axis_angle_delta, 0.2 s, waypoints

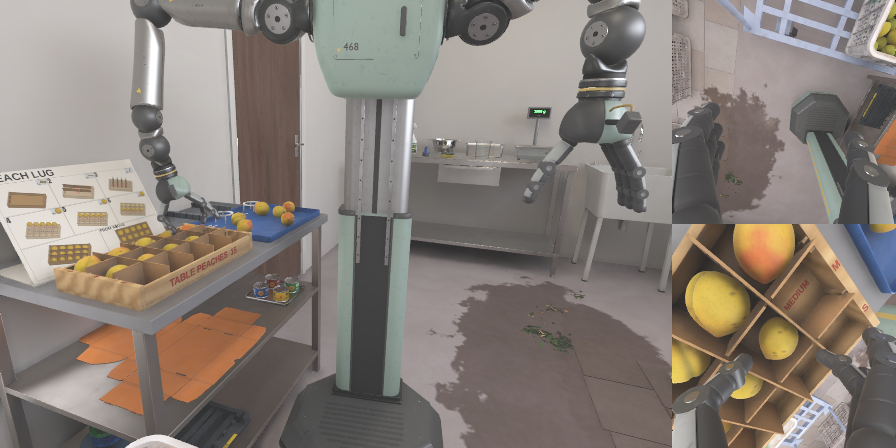R 102 -533 104, -17 23 -96, -55 79 28, 67, tips 0 -43 144, 23 85 141, 0 42 146, -23 85 141. L 432 364 304, 0 0 -100, 0 -100 0, 126, tips 0 76 145, 23 -74 147, 0 -74 147, -23 -74 147. Base. Camera 1098 89 421, -95 -17 -27, -18 98 2

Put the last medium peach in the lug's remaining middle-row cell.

right position: -2.4 0.2 1.4; rotation: 0.01 0.03 1.00 3.4; gripper: 6.8; thumb: 0.0 -0.1 0.0; index: 0.0 1.3 -0.8; middle: 0.0 0.0 0.0; ring: 0.0 1.5 -1.0
left position: 0.0 0.1 0.0; rotation: -0.69 -0.72 -0.03 0.1
base: 0.0 0.0 0.0
